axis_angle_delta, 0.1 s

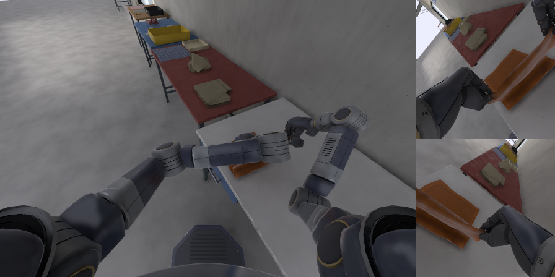R 519 -376 975, 0 0 -100, 90 44 0, 0, tips 14 37 125, 22 53 127, 2 51 126, -13 47 122, -27 49 109. L 418 -159 995, 0 0 -100, -99 -16 0, 0, tips 16 -37 124, 22 -50 126, 3 -48 125, -13 -47 122, -27 -49 109. Base. Head 0 52. Camera 110 -2 1482, 62 0 -79, 0 -100 0

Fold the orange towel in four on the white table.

right position: -1.0 -0.6 1.0; rotation: 0.36 -0.93 0.00 1.5; thumb: 0.7 4.4 -2.6; index: -0.4 -2.8 -1.4; middle: 0.3 -1.1 -0.7; ring: 0.0 0.0 0.0; little: 0.0 0.0 0.0
left position: -0.8 -0.3 1.1; rotation: 0.02 -0.50 -0.87 2.9; thumb: 0.4 -3.8 -2.1; index: -0.4 2.6 -1.4; middle: 0.2 1.2 -0.7; ring: 0.0 0.0 0.0; little: 0.0 0.0 0.0
base: 0.0 0.0 0.0
head: -0.1 0.0
